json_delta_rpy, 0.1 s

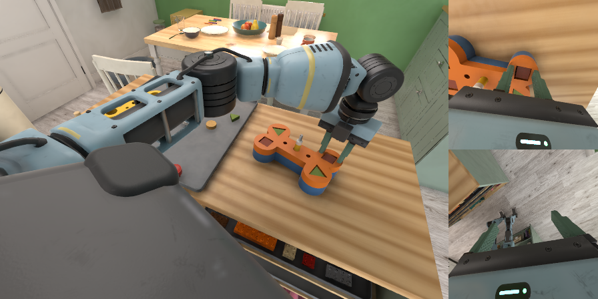R 383 -360 230, 1 0 -100, 0 -100 0, 110. L 616 124 72, 0 0 -100, 2 -100 0, 39. Base. Head 46 46. Camera 155 58 466, 49 50 -72, 72 -70 0

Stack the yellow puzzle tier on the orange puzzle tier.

{"left": {"position": {"x": -0.3, "y": 1.1, "z": 12.9}, "rotation": {"roll": 0.0, "pitch": 0.0, "yaw": 0.2}, "grip": 0.38}}
